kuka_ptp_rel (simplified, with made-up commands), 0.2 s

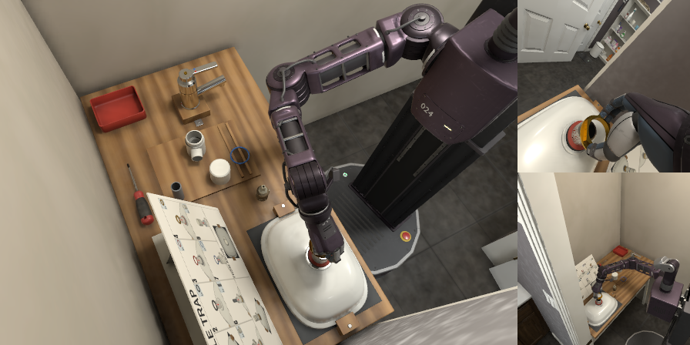R joints 70 25 -70 92 87 -68 -25, 492 41 186, 1 -1 -100, 8 100 -1, 43, tips 13 11 104, 19 66 105, 5 66 105, -9 36 47, -18 35 43. Torso joints 698. Camera 791 102 1021, -32 -31 -90, -77 63 6

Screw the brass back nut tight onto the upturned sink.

PTP_REL {A1 -0.33, A2 -1.00, A3 -0.77, A4 -1.21, A5 0.18, A6 0.16, A7 -1.89}
GRIP(27.9)
